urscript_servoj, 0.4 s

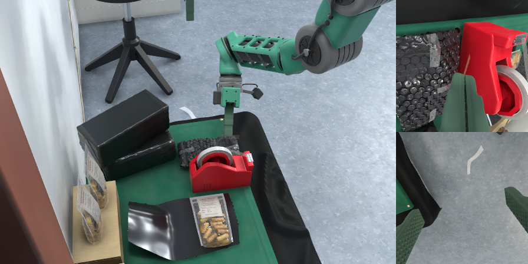R joints 10 -49 36 108 39 -117 30, 253 -280 266, 0 0 -100, 0 -100 0, 104. L joints -63 -13 17 59 18 -120 -78, 174 100 77, 10 65 -76, 6 76 65, 0. Torso joints 39. Base. Camera 320 990 1005, -5 -70 -71, -100 8 -1
servoj([0.1690, -0.8591, 0.6327, 1.8927, 0.6862, -2.0479, 0.5182]) # right
rq_move(0) # right
servoj([-1.0934, -0.2346, 0.2980, 1.0355, 0.3200, -2.0990, -1.3556]) # left
rq_move(255) # left
set_torso([0.039])
set_base([0.000, 0.000, 0.0000])

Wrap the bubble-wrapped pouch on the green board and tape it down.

servoj([0.1698, -0.8592, 0.6329, 1.8922, 0.6883, -2.0486, 0.5179]) # right
servoj([-1.1123, -0.0150, 0.1819, 0.8183, 0.0697, -1.9926, -1.5652]) # left
set_base([0.000, 0.000, 0.0001])
